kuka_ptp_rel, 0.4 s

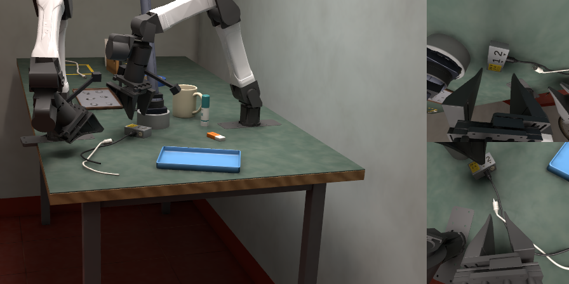R joints -17 -4 144 69 58 43, 172 -214 857, -23 62 -75, 93 36 1, 26. L joints 84 21 91 59 76 -57, 96 -78 867, -22 -18 -96, 62 -78 1, 60. Camera 1860 -604 1352, -88 38 -29, 39 92 4

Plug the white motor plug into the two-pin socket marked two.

R: PTP_REL {A1 10.32, A2 -12.04, A3 6.88, A4 -7.41, A5 2.45, A6 15.09}
L: PTP_REL {A1 1.61, A2 2.04, A3 3.77, A4 -6.75, A5 -2.23, A6 1.80}
